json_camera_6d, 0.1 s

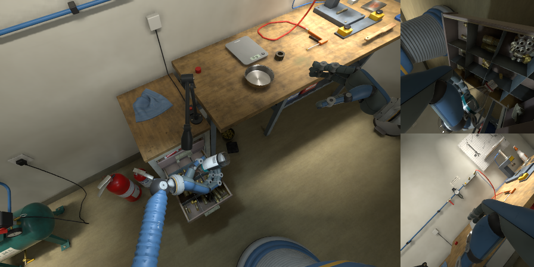R 467 -191 727, -97 -5 25, 15 -91 39, 154, tips 26 -17 196, 37 167 198, 7 168 200, -22 168 194. L 43 177 999, 51 -60 61, -60 -76 -24, 65, tips 27 -25 198, 37 -117 199, 7 -117 199, -22 -115 193. Camera 1599, -6 -50 -87
{"right": {"position": [0.467, -0.191, 0.727], "rotation": [-0.213, -0.411, -0.887, 0.146, -0.911, 0.387], "gripper": 0.154, "thumb": [0.026, -0.017, 0.196], "index": [0.037, 0.167, 0.198], "middle": [0.007, 0.168, 0.200], "ring": [-0.022, 0.168, 0.194]}, "left": {"position": [0.043, 0.177, 0.999], "rotation": [-0.613, 0.244, 0.751, -0.602, -0.761, -0.244], "gripper": 0.065, "thumb": [0.027, -0.025, 0.198], "index": [0.037, -0.117, 0.199], "middle": [0.007, -0.117, 0.199], "ring": [-0.022, -0.115, 0.193]}}

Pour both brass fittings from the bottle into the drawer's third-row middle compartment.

{"right": {"position": [0.467, -0.191, 0.727], "rotation": [-0.212, -0.410, -0.887, 0.145, -0.911, 0.386], "gripper": 0.154, "thumb": [0.026, -0.017, 0.196], "index": [0.037, 0.167, 0.199], "middle": [0.007, 0.168, 0.200], "ring": [-0.022, 0.168, 0.194]}, "left": {"position": [0.029, 0.175, 0.995], "rotation": [-0.525, 0.271, 0.807, -0.669, -0.717, -0.194], "gripper": 0.051, "thumb": [0.026, -0.033, 0.198], "index": [0.037, -0.113, 0.199], "middle": [0.007, -0.114, 0.198], "ring": [-0.022, -0.114, 0.193]}}
